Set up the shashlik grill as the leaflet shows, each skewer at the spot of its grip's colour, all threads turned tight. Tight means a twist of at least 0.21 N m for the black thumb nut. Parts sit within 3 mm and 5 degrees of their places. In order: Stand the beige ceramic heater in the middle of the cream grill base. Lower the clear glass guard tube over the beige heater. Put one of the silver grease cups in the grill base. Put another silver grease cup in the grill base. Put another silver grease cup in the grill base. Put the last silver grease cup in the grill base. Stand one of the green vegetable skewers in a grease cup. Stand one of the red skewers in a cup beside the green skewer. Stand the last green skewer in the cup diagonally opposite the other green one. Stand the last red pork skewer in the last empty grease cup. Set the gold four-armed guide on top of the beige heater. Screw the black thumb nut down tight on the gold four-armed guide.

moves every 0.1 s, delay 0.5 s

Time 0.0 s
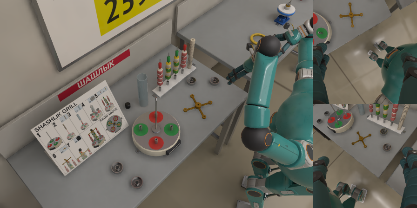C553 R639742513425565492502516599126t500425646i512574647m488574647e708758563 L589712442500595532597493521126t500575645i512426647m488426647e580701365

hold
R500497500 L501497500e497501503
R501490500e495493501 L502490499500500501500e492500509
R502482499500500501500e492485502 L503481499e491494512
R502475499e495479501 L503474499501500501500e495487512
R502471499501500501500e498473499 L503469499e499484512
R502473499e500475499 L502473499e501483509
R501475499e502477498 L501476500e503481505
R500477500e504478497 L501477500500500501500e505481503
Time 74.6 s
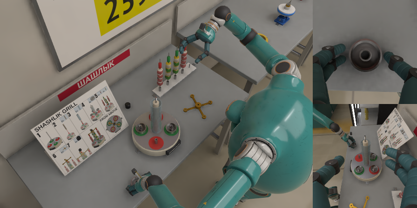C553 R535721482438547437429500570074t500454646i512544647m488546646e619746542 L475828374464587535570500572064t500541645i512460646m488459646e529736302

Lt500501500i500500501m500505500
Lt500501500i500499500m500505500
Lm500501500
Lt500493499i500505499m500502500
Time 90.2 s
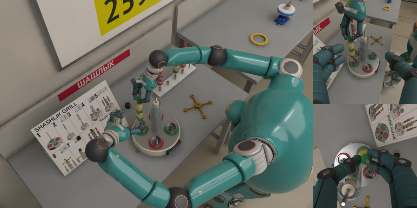C553 R479754445465592485449495586008t500487645i512512647m488511646e564723482 L475721395537547580591500458073t500545646i512456647m488456647e514727321

R500505501
R501505500
R500504500
R500504500
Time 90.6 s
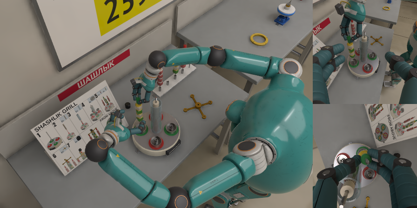C553 R478755445465592484449495586008t500487645i512512647m488511647e564723482 L475721395537547580591500458073t500545646i512456647m488456647e514727321

R500505500
R501505500
R501505500
R500505500
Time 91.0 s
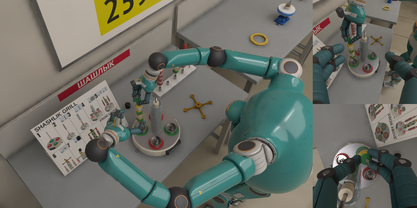C553 R478758445465592484449495586008t500487645i512512647m488511647e564725483 L475721395537547580591500458073t500545646i512456647m488456647e514727321

R500505500
R500504499
R500504500
R501505499
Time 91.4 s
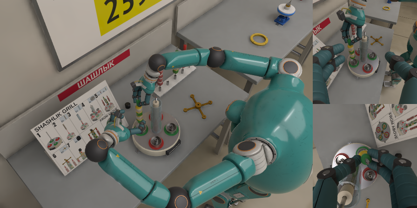C553 R478760445465592485449495586008t500487645i512512647m488511647e564726484 L475721395537547581591500458073t500545646i512456647m488456647e514727321

R501505500
R500505500
R500505500
hold
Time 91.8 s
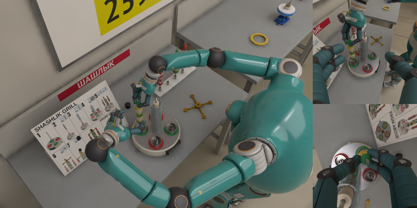C553 R478762445465592485449495586008t500487645i512512647m488511647e564728484 L475721395537547581591500458073t500545646i512456647m488456647e514727321

R500501500
hold
hold
Rt500505498i500495498m500497499
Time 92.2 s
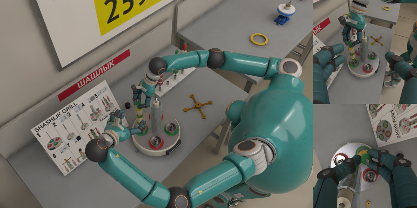C553 R478764445465592484449495586008t500487645i512512647m488511647e564729485 L475721395537547580591500458073t500545646i512456647m488456647e514727321

Rt500499500i500499500m500499500
Rt500498500i500502500m500502500
Rt500498500i500503500m500503500
Rt500497500i500504500m500505500
Rt500493500i500508500m500509500
Rt500495500i500506500
hold
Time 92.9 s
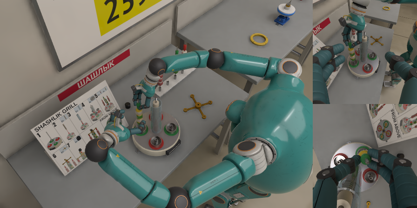C553 R478765445465592484449495586011t500484646i512513647m488511647e564729485 L475721395537547581591500458073t500545646i512456647m488456647e514727321

Rt500499500
hold
hold
hold
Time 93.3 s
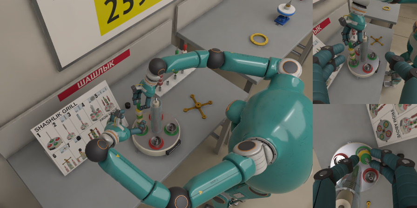C553 R478765445465592484449495586023t500479646i512520647m488519647e564729485 L475721395537547580591500458073t500545646i512456647m488456647e514727321

R505489502t500493500i500507500m500507500
R510477505
R515467510500503500500
R520466516499506501500
R525473527498508502500
R529483537498509502500e518507545
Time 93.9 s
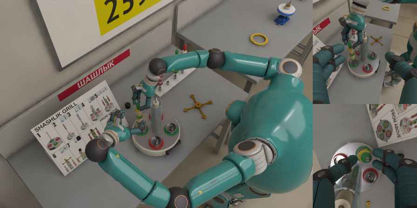C553 R479763445465592485449495586028t500477646i512522647m488522647e564729485 L475721395537547580591500458073t500545646i512456647m488456647e514727321

R530492544498510502500e522512547
R529498545498510503500e526513545
R529499546498510503500 L501498499500500500500
R530502546498509502500
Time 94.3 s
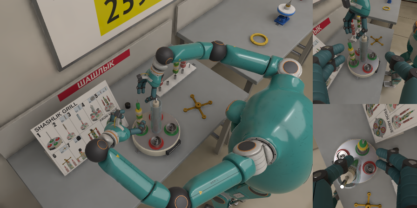C553 R487750452462591486456495589039t500471646i512528647m488528647e568724497 L475721395537546581591500458073t500545646i512456647m488456647e514727321

R529504546498508502500
R528504545499508502500
R529504546499508502500
R529504546499507502500
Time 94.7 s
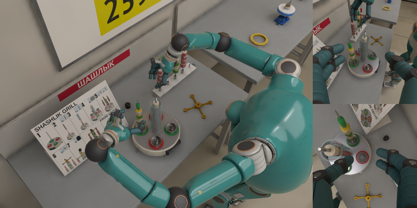C553 R500748471456589490470496595040t500471646i512528647m488528647e579729516 L475721395537546581591500458073t500545646i512456647m488456647e514727321

R528504546499506502500
R528505546499506502500e542511522
R528505545499505502500
R528505546499504502500
